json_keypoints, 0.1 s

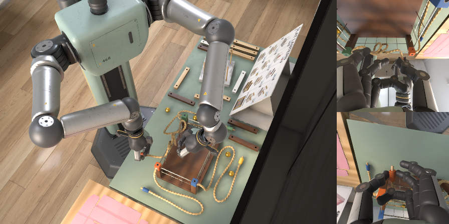R 433 -108 104, 12 -1 -99, -65 75 -9, 11, tips 0 -16 145, 23 24 147, 0 13 147, -23 -21 97. L 535 17 187, -43 -31 -85, 48 -88 7, 14, tips 0 16 145, 23 -57 147, 0 -16 147, -23 22 98. Base. Camera 1058 -305 1442, -46 25 -85, 55 83 -6
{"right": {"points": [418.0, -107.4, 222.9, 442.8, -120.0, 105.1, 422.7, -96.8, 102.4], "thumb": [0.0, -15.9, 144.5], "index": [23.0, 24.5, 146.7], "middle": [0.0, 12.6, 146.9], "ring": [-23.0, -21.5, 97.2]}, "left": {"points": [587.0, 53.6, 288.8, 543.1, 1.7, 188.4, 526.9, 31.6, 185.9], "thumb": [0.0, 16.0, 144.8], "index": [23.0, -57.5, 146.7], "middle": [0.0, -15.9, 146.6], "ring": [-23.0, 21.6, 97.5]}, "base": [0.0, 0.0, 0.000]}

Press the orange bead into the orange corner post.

{"right": {"points": [424.4, -118.3, 233.5, 428.3, -134.7, 114.3, 413.7, -121.1, 113.6], "thumb": [0.0, -8.0, 141.6], "index": [23.0, 24.6, 146.7], "middle": [0.0, 3.5, 143.2], "ring": [-23.0, -21.5, 97.6]}, "left": {"points": [590.3, 68.3, 307.5, 548.8, 21.5, 203.6, 531.7, 51.2, 202.7], "thumb": [0.0, 16.1, 144.8], "index": [23.0, -57.2, 147.2], "middle": [0.0, -16.0, 146.5], "ring": [-23.0, 21.6, 98.3]}, "base": [-0.1, -0.1, 0.000]}
